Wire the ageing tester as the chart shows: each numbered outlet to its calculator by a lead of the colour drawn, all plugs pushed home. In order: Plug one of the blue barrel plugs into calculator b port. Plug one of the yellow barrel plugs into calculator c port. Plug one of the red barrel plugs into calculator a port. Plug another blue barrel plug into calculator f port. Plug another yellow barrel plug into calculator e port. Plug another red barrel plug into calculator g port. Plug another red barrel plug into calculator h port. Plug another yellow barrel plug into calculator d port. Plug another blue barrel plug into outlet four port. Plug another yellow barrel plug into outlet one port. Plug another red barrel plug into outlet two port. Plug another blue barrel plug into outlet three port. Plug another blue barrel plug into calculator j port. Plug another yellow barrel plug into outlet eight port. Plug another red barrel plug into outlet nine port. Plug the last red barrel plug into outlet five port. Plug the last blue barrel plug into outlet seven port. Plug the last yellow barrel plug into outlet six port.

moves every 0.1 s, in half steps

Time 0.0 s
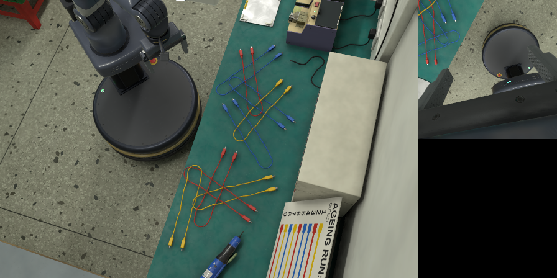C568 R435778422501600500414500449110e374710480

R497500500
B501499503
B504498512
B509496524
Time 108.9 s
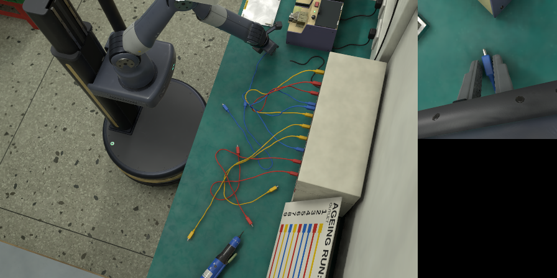C568 R521876491534589530566500425019e448758470

R499500499500500500481
hold
hold
hold
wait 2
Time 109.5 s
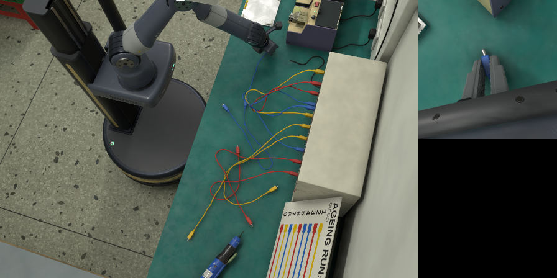C568 R521876491534589530566500425011e448758470

R499476499
R496452496
R487432485500508500500
R479424470500518500500
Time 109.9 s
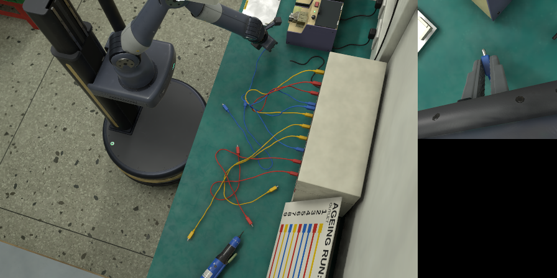C568 R519865489535589528562500422011e442753469

R473420459500522500500
R470422454500524500500
R469422449500524500500
R470424445500524500500
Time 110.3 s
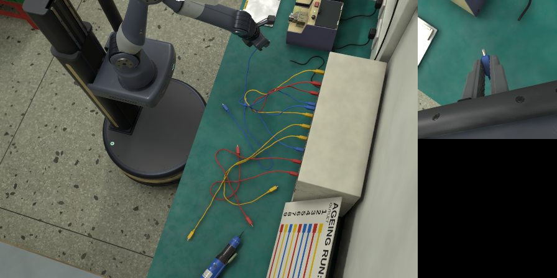C568 R514850480540589522549500413011e427742466

R473430442500524500500
R474430438500524500500
R476432434500524500500
R477436429499524501500
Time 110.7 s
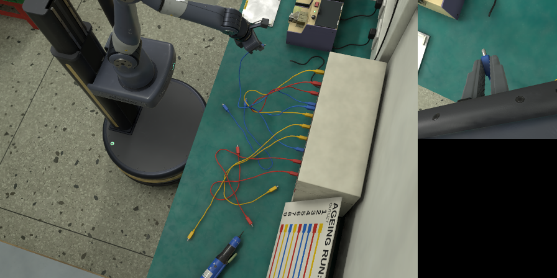C568 R508835466543589515532500405011e412736463

R483442427499524501500
R487444422500524500500
R492450417500524500500
R497456412500524500500
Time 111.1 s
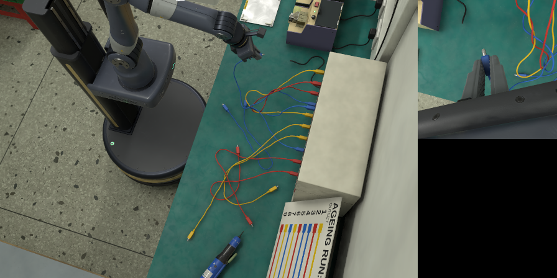C568 R505821447545589506512500401011e404734461

R505464409500524500500
R512472408499526501500
R522480409497526500500
R533488415499522499500
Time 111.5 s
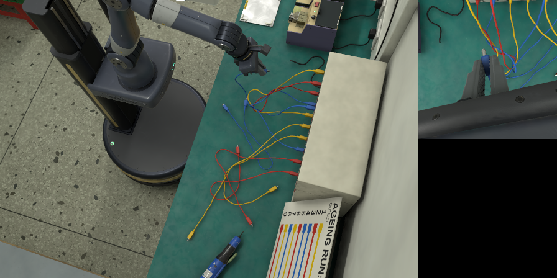C568 R509816427545589497494500400011e407735457

R546494422500518500500
R555500433500512500500
R553504452499508499500
R549506464499508499500
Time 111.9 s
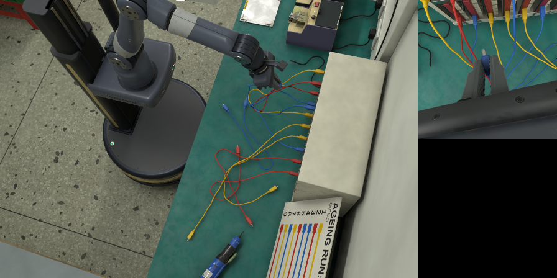C568 R520816414544589493485500401011e419740451

R554508474499512499500
R562512480499514499500
R572514484500518500500
R575516484500520500500
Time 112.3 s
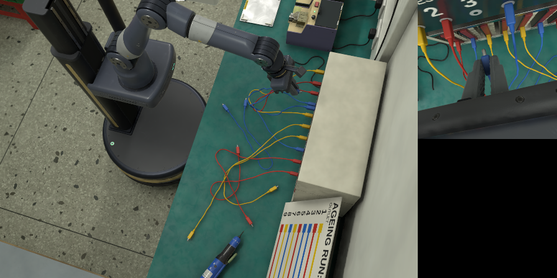C568 R535819409543590488473500404011e431747447

R564514484499514499500
R544510487
R520502494500502497500
R504498499
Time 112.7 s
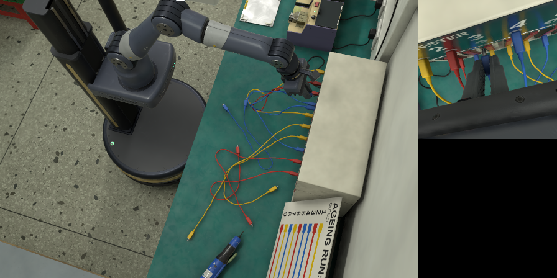C568 R543821407543589486468500405011e440754445

hold
hold
R506500497
R513502493
R517500491
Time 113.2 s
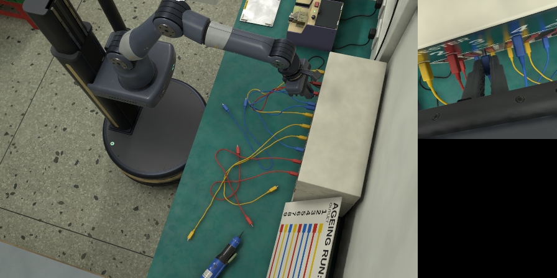C568 R545822406543589486468500405011e442756444

R518498493
R518500493
R518500493
R516500493
